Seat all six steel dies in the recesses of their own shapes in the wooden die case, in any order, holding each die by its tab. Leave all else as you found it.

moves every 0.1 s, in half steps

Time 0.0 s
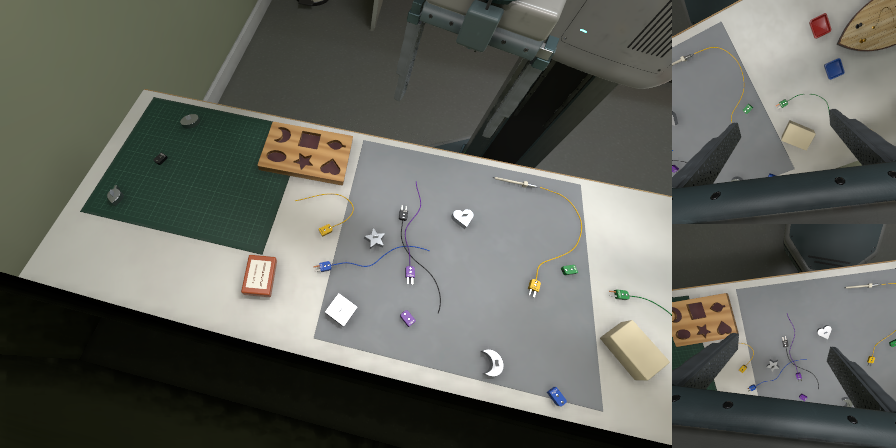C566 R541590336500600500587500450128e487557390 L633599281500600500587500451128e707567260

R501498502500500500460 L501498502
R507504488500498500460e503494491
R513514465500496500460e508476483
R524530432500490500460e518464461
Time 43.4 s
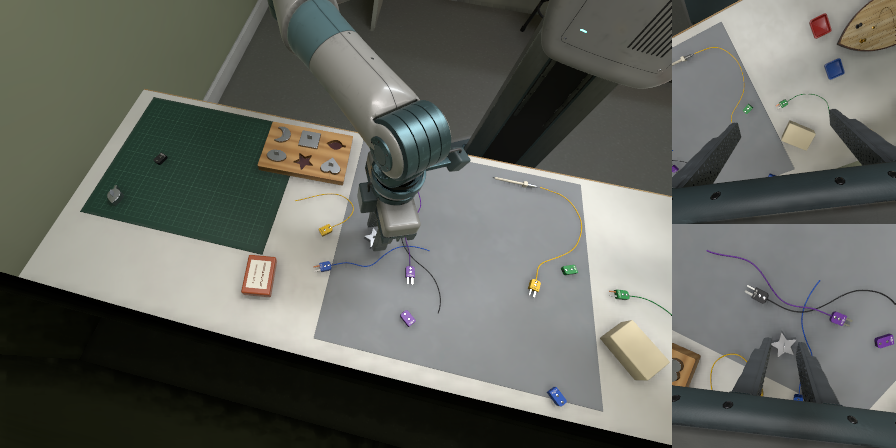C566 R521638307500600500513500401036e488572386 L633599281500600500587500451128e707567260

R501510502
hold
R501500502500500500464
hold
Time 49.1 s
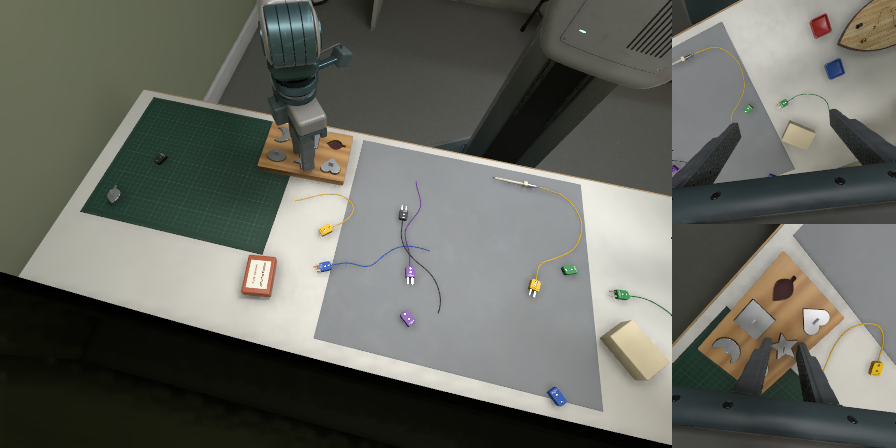C566 R487638350500600500541500409036e481568435 L633599281500600500587500451128e707567260

R500480500500502500500
R499454498500504500500
R491428492500520500500
R485414484500544500500
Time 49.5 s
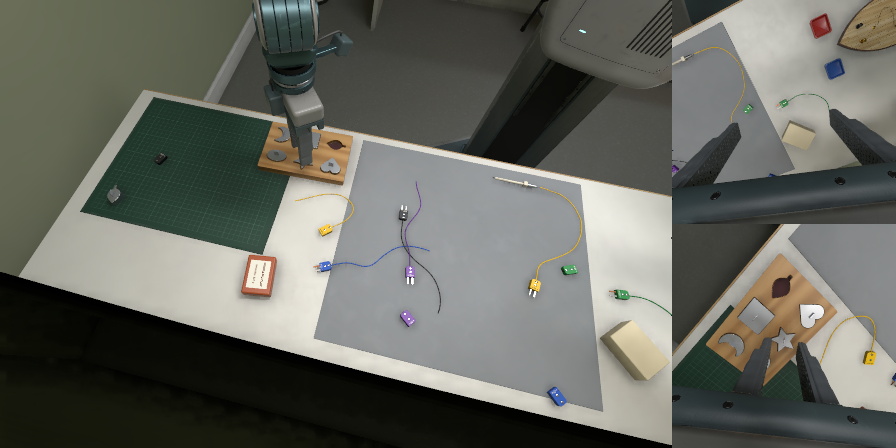C566 R486632350500600500538500407036e481567435 L633599281500600500587500451128e707567260

R472412475500570500500
R463416467500590500500
R457420461500604500500
R452424456501610502500e499468442
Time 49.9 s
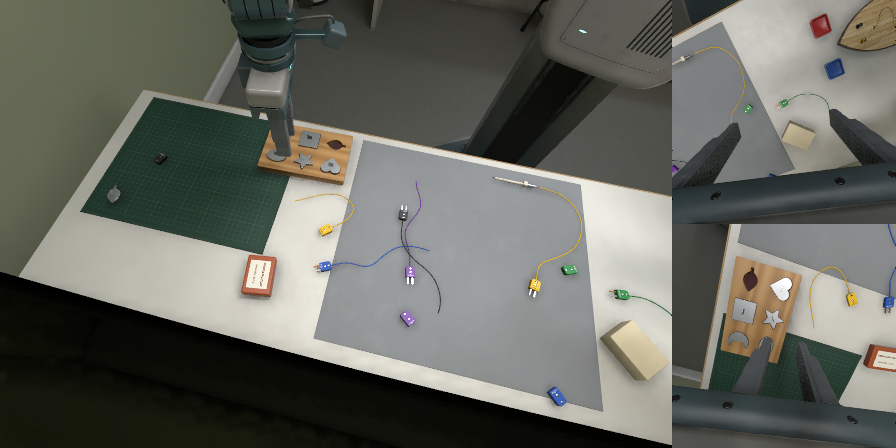C566 R480618344501600500491500400036e480563429 L633599281500600500587500451128e707567260

R448426453501610502500
R448426453501610502500
R448428453500608500500
R448428453500606500500
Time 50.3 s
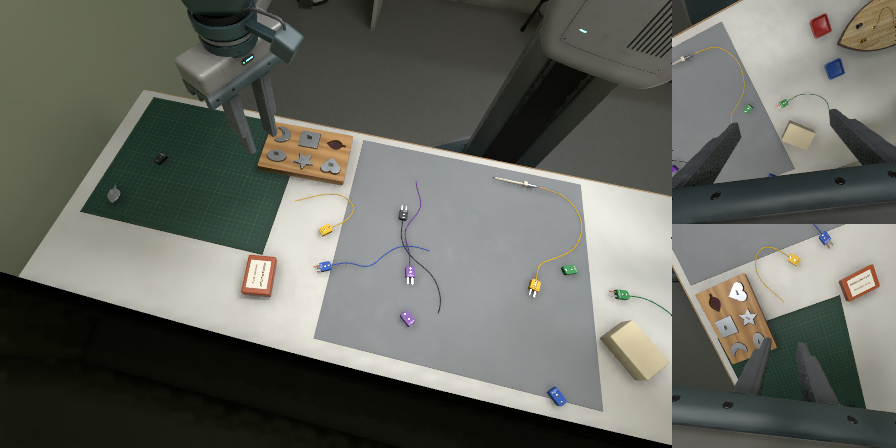C566 R470604335501600500427501431036e481557419 L633599281500600500587500450128e707567260

R450432457501590502500
R455436459501568502500
R468452470501542502500
R483472484
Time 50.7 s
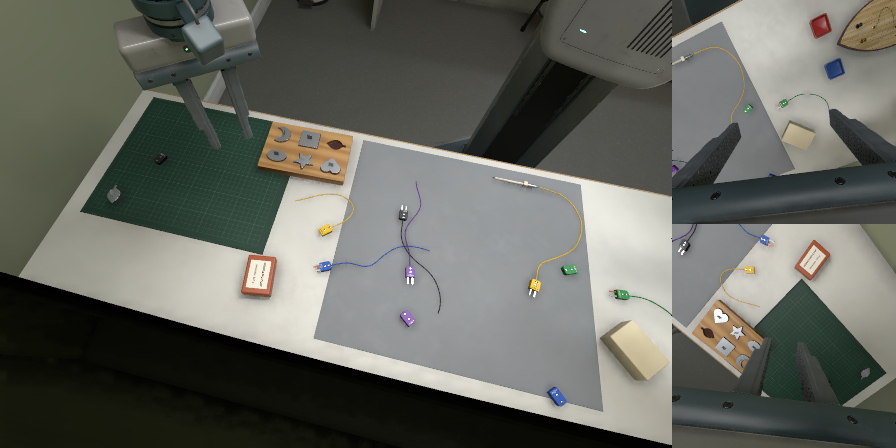C566 R463595328501600500407501464036e482552408 L633599281500600500587500451128e707567260

R494488495499508502500
hold
hold
hold
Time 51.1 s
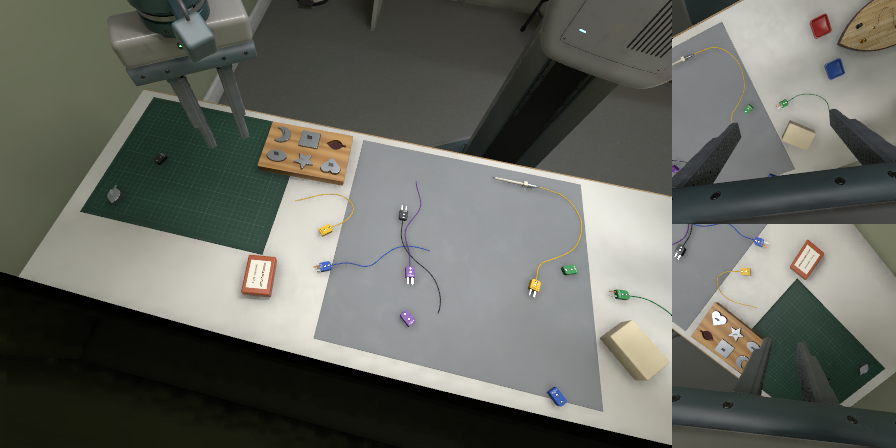C566 R462594328500600500406500466036e483552407 L633599282500600500587500450128e707567260

R494522487500504500500
R486548473500510500500
R475582451500518500500
R469604436500524500500
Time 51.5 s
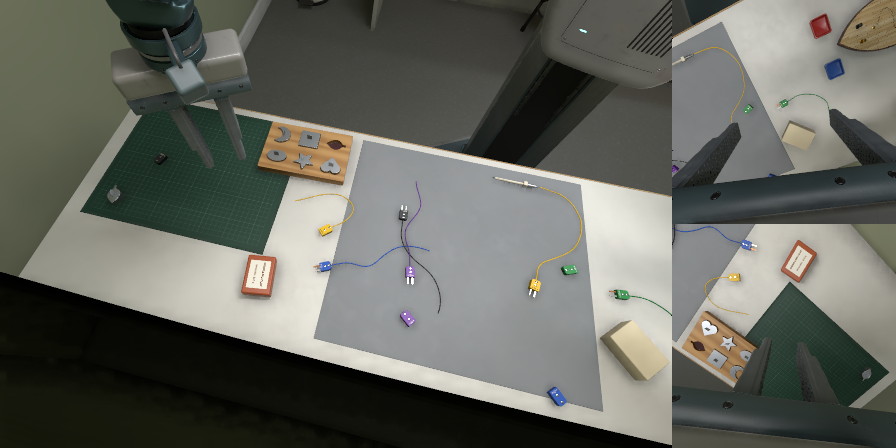C566 R460603323501600500404501472036e483554404 L633599281500600500587500451128e707567260

R464616429501530502500
R464618429501530502500
R469604438499526502500
R475584451499518502500
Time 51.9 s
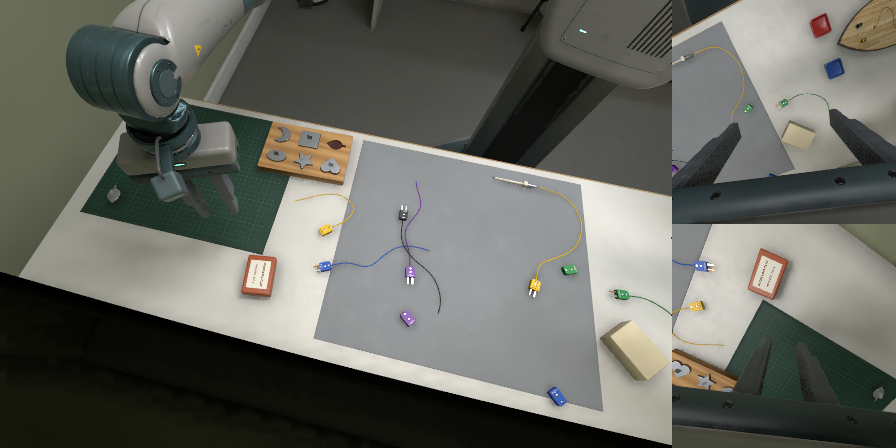C566 R454623311501600501401501488036e486562390 L633599281500600500587500451128e707567260

R485552469
R494524485499504502500
R501506496499502502500
hold
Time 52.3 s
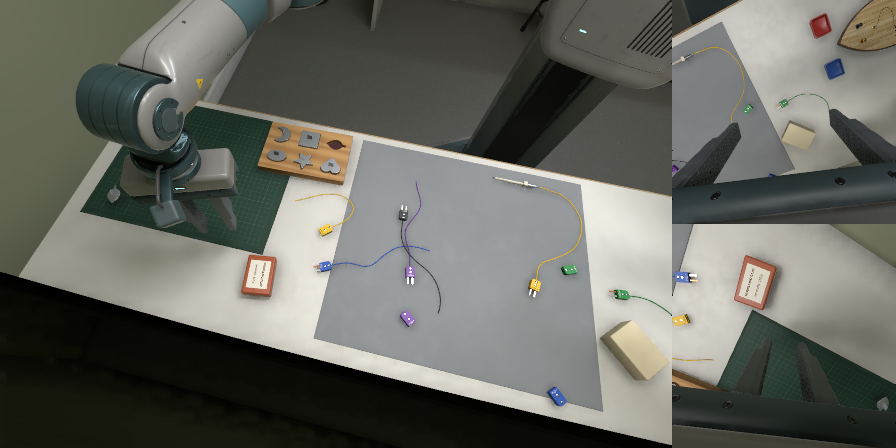C566 R452628308500600501400500491036e488565385 L633599281500600500587500450128e707567260

hold
hold
B500497500
B502488500
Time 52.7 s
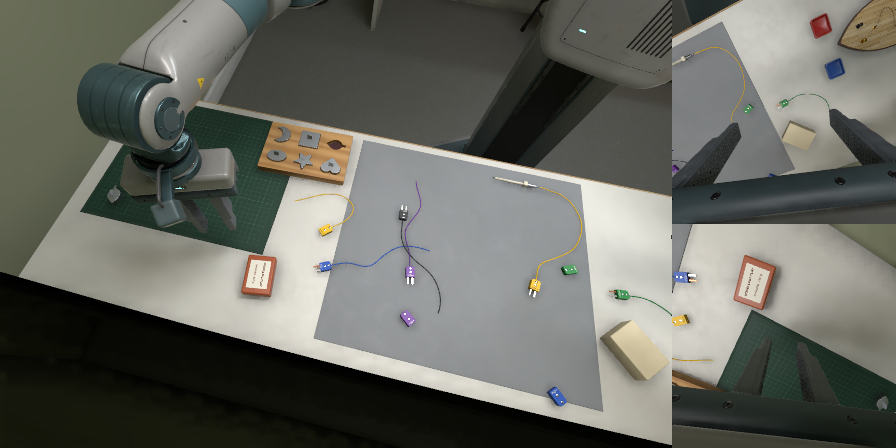C566 R452627308500600500400500491036e488565386 L633599281500600500587500450128e707567260

B504475500
B506463500
B507452500
B508444500
